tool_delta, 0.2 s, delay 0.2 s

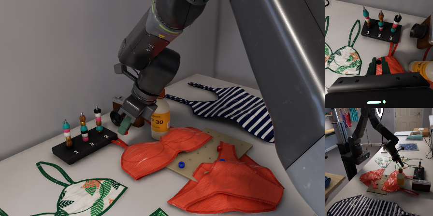R -108 416 718, -46 87 18, 37 0 93, 14. Base. Camera 526, -1 45 90, 100 1 0

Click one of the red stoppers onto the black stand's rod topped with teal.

R596481519500500500486 B500500500
